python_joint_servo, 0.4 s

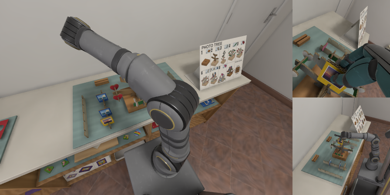R joints -23 5 7 79 -42 99 119, 445 70 285, 31 0 -95, 1 -100 0, 2, tips 13 32 105, 18 47 106, 3 47 105. Torso joints 410. Base. Head -23 51. Camera 10 129 577, 58 -25 -78, -39 -92 0
arm.servo_j([-0.400, 0.082, 0.117, 1.371, -0.725, 1.735, 2.077])
arm.gripper.move(0.002)
arm.move_thumb(0.013, 0.032, 0.105)
arm.move_index(0.018, 0.047, 0.106)
arm.move_middle(0.003, 0.047, 0.105)
torso.move(0.410)
base.move(0.000, 0.000, 0.000)
head.move(-0.405, 0.888)

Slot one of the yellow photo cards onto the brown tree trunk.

arm.servo_j([-0.398, 0.075, 0.116, 1.394, -0.720, 1.721, 2.079])
arm.gripper.move(0.000)
arm.move_thumb(0.015, 0.038, 0.104)
arm.move_index(0.018, 0.043, 0.104)
arm.move_middle(0.003, 0.045, 0.104)
head.move(-0.403, 0.887)
